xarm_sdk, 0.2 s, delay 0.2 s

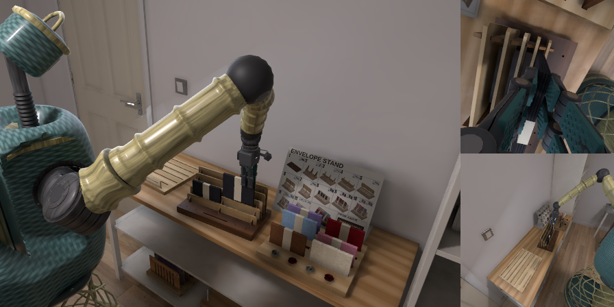R 742 -160 1003, 1 0 -100, -95 -32 0, 12. Base. Camera -136 -992 1744, 61 65 -45, 74 -67 3
arm.set_servo_cartesian([741.6, -159.8, 1003.0, -179.8, -0.4, -71.5])
arm.set_gripper_position(91)
base.move(0.0, 0.0, 0.0)

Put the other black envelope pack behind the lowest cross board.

arm.set_servo_cartesian([742.0, -161.0, 995.2, -179.8, -0.3, -71.6])
arm.set_gripper_position(1)
